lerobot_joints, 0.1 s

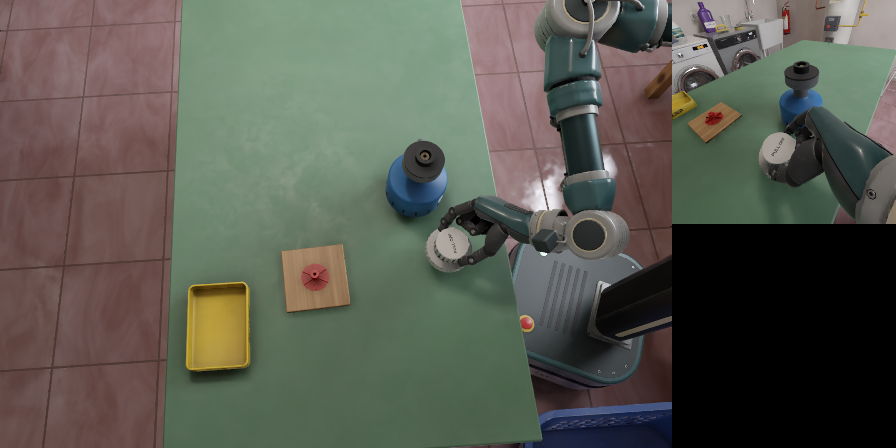R joints 88 -8 -106 109 -142 104 -5, 445 210 61, 45 46 -76, 72 -69 1, 32, tips 15 14 124, 15 77 125, 6 46 63, -10 42 56, -22 42 51. Torso joints 634. Base. Camera 530 547 915, 12 -33 -94, -94 -35 0
{"j1.pos": 88.5, "j2.pos": -7.5, "j3.pos": -105.7, "j4.pos": 108.5, "j5.pos": -141.8, "j6.pos": 104.1, "j7.pos": -5.3, "grip.pos": 33, "thumb_x.pos": 14.7, "thumb_y.pos": 14.3, "thumb_z.pos": 124.2, "index_x.pos": 14.8, "index_y.pos": 77.3, "index_z.pos": 125.1, "middle_x.pos": 6.0, "middle_y.pos": 45.5, "middle_z.pos": 62.8, "ring_x.pos": -10.5, "ring_y.pos": 42.4, "ring_z.pos": 56.1, "little_x.pos": -22.0, "little_y.pos": 42.0, "little_z.pos": 50.9, "t1.pos": 633.9, "forward.pos": 0.0, "left.pos": 0.0, "turn_left.pos": 0.0}

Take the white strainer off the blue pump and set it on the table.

{"j1.pos": 77.8, "j2.pos": -5.5, "j3.pos": -101.8, "j4.pos": 107.4, "j5.pos": -152.2, "j6.pos": 108.1, "j7.pos": -12.5, "grip.pos": 17, "thumb_x.pos": 16.3, "thumb_y.pos": 35.1, "thumb_z.pos": 120.5, "index_x.pos": 17.2, "index_y.pos": 56.1, "index_z.pos": 120.6, "middle_x.pos": 6.0, "middle_y.pos": 44.7, "middle_z.pos": 63.4, "ring_x.pos": -10.7, "ring_y.pos": 42.6, "ring_z.pos": 56.0, "little_x.pos": -21.2, "little_y.pos": 41.1, "little_z.pos": 51.4, "t1.pos": 634.3, "forward.pos": 0.0, "left.pos": 0.0, "turn_left.pos": 0.0}
